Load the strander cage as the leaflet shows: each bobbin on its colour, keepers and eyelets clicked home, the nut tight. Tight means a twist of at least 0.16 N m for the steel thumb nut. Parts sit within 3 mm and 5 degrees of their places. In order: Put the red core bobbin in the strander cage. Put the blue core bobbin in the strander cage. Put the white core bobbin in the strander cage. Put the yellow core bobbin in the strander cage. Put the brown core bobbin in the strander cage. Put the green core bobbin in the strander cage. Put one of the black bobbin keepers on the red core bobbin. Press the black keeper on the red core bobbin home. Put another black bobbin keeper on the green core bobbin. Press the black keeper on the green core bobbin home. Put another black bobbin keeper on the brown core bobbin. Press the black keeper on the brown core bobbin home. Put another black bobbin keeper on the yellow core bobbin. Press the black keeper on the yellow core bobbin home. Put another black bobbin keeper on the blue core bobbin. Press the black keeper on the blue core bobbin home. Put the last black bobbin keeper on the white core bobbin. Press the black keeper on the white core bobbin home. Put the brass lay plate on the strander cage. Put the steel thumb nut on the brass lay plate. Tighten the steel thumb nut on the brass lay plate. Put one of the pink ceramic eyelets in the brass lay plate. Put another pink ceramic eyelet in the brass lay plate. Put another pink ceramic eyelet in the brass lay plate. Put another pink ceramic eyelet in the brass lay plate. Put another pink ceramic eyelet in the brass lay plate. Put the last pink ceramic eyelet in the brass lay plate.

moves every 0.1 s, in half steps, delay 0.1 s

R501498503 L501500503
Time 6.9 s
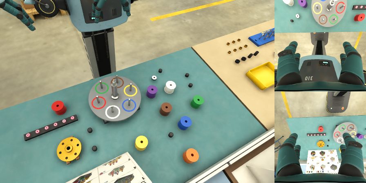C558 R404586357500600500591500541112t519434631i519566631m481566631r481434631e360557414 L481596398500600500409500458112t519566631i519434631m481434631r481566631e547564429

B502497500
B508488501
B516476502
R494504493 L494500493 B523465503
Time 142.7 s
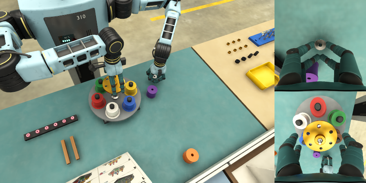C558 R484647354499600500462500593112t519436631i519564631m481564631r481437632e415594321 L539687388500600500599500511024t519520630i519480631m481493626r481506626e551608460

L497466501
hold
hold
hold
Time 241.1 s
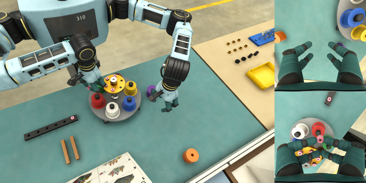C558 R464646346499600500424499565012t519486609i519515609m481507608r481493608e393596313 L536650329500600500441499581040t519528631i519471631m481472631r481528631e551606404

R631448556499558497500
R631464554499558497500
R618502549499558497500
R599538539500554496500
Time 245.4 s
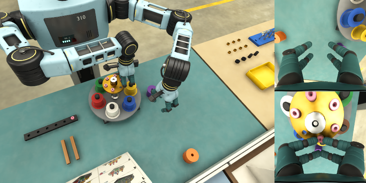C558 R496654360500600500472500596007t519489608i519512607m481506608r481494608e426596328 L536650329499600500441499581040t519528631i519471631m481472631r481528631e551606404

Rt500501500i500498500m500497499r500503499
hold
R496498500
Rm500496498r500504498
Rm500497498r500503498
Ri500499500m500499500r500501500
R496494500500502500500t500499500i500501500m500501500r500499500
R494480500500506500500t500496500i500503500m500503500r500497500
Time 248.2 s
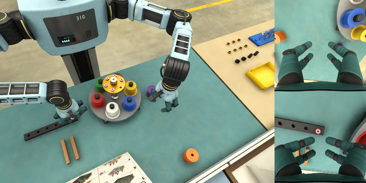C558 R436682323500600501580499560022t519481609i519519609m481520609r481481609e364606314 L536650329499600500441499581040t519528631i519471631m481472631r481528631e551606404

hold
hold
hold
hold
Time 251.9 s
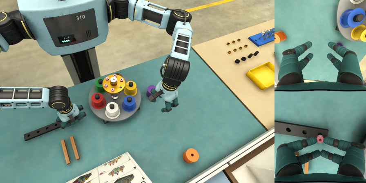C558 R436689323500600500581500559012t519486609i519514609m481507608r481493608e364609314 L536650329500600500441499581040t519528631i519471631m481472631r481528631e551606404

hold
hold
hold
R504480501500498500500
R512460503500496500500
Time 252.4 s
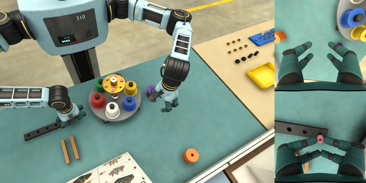C558 R436688323500600500581500559012t519486609i519515609m481507608r481493608e364609314 L536650329500600500441499581040t519528631i519471631m481472631r481528631e551606404

R532432502500492500500
R552412504500488500500
R574398504500486500500
R586394506500484500500e582454489
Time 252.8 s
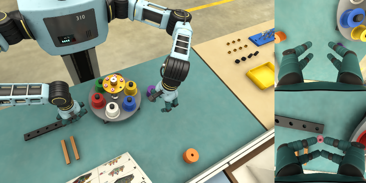C558 R440679323500600500579500562012t519486609i519515609m481507608r481493608e366605313 L536650329500600500441500581040t519528631i519471631m481472631r481528631e551606404

R596396508500484500500e591452493
R601402512500484500500
R608408515500484500500
R612416521500482500500
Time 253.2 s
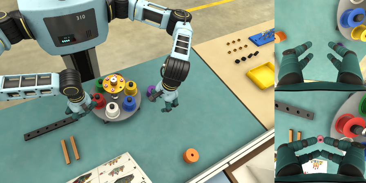C558 R455663323500600500573501568012t519486609i519515609m481507608r481493608e380598312 L536650329500600500441499581040t519528631i519471631m481472631r481528631e551605404

R617426531501482498500
R618436545501484498500
R613448562501484498500
R607458577499484497500
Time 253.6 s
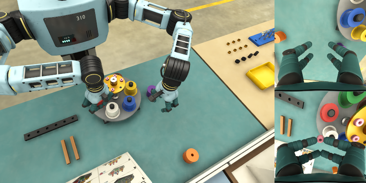C558 R473651327499600500566500575012t519486609i519515609m481507608r481493608e398593315 L536650329500600500441499581040t519528631i519471631m481472631r481528631e551606404

R598474588499484497500
R586490592499484497500
R561510574501488498500
R538522550501492498500
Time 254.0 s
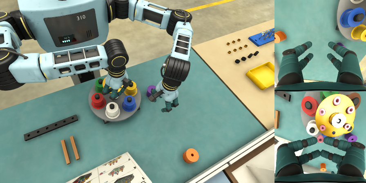C558 R490645340499600500559501580012t519486609i519515609m481507608r481493608e416591322 L536650329499600500441499581040t519528631i519471631m481472631r481528631e551606404

R516522526
R504514510
R499506504499498497500
hold
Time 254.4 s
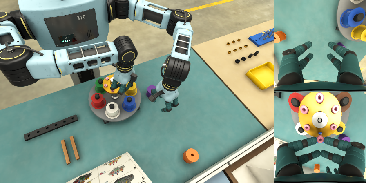C558 R495648346499600500557500582012t519486609i519515609m481507608r481493608e422592325 L536650329499600500441499581040t519528631i519471631m481472631r481528631e551606404

hold
hold
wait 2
R496500500
hold
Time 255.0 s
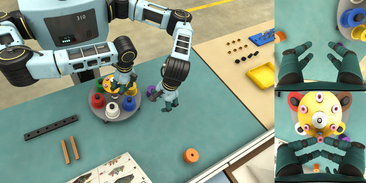C558 R495649346500600500556500583012t519486609i519515609m481507608r481493608e422593325 L536650329499600500441499581040t519528631i519471631m481472631r481528631e551606404

R496500500
hold
R496498500
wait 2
R497506503
R497514503
R497520503
R497520503
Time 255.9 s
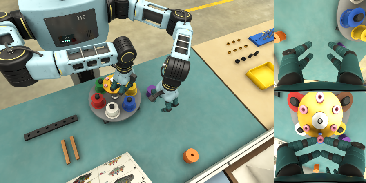C558 R495650346500600500556500583012t519486609i519515609m481507608r481493608e421593325 L536650329499600500441499581040t519528631i519471631m481472631r481528631e551606404

R497518501
R496516500
R496514499t500501500
R496512499
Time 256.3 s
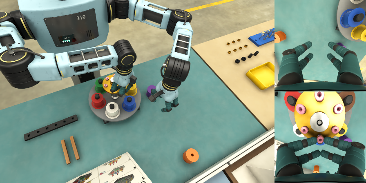C558 R495653346500600500556500583012t519486609i519515609m481507608r481493608e421594325 L536650329499600500441499581040t519528631i519471631m481472631r481528631e551606404

hold
hold
hold
hold
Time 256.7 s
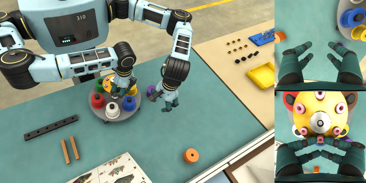C558 R495654346500600500556500583012t519486609i519515609m481507608r481493608e421595325 L536650329499600500441499581040t519528631i519471631m481472631r481528631e551606404

R496502500t500502499i500495497m500497498r500503498
R496506500t500504497i500493495m500494496r500506496
Rt500505496i500492494m500493495r500507495
Rt500505497i500492496
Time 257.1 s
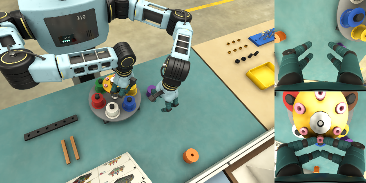C558 R495655346500600500556500583011t519487609i519514608m481506608r481494608e421595325 L536650329499600500441499581040t519528631i519471631m481472631r481528631e551606404

R497498501
R497494501
R497490501
R496488500
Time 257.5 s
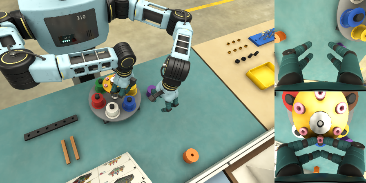C558 R495655346500600500556500583010t519487608i519513608m481506608r481494608e421595325 L536650329499600500441499581040t519528631i519471631m481472631r481528631e551606404

R496488500
hold
Rt500502500i500497498m500496498r500504498
Ri500496497m500495497r500505497
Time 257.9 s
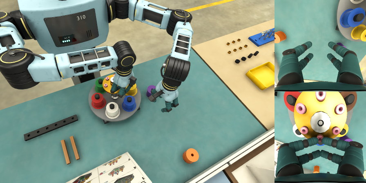C558 R495654346500600500556500583006t519489608i519511608m481506608r481494608e421595325 L536650329499600500441499581040t519528631i519471631m481472631r481528631e551606404

Rt500503499i500495497m500494497r500506497
Ri500494496m500493495r500507495
Ri500495497m500495496r500505496
R497498501t500501500i500498499m500498499r500502499
R497494501t500499500i500501500m500501500r500499500
R493482497t500496500i500504500m500503500r500497500
R485468488t500494500i500506500m500505500r500495500
R465460464t500493501i500506501m500511500r500489500
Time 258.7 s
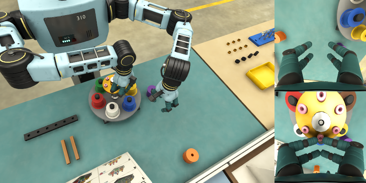C558 R495652346500600500556500583010t519487608i519513608m481508609r481492609e421594325 L536650329499600500441499581040t519528631i519471631m481472631r481528631e551606404

R444456439r500490500
R427458419i500503500r500492500
R417462407i500502500m500504500
R412464401
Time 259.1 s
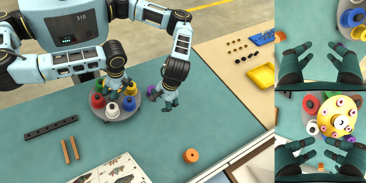C558 R487645336501600500556500583021t519481609i519518609m481518609r481482609e413591320 L536650329499600500441499581040t519528631i519471631m481472631r481528631e551606404

R411464400
R414466403
R418468409
R433474426
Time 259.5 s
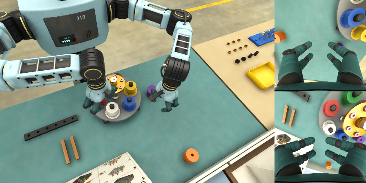C558 R473640320501600500556500583021t519481609i519519609m481519609r481481609e398590315 L536650329499600500441499581040t519528631i519471631m481472631r481528631e551606404

R450482446
R469488469
R484494485
hold
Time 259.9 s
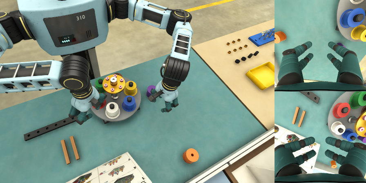C558 R466637311500600500556500583022t519481609i519519609m481519609r481481609e389590314 L536650329499600500441499581040t519528631i519471631m481472631r481528631e551606404

hold
hold
hold
hold
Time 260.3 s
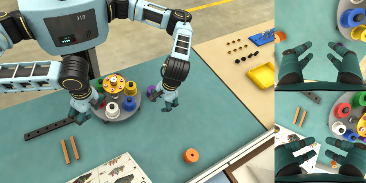C558 R465637311500600500556500583022t519481609i519519609m481519609r481481609e389590314 L536650329499600500441499581040t519528631i519471631m481472631r481528631e551606404

hold
hold
hold
hold
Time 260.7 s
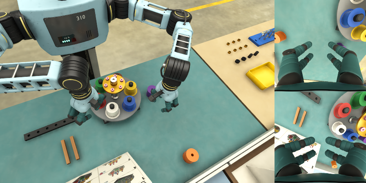C558 R465637311500600500556500583022t519481609i519519609m481519609r481481609e389590314 L536650329499600500441499581040t519528631i519471631m481472631r481528631e551606404

done
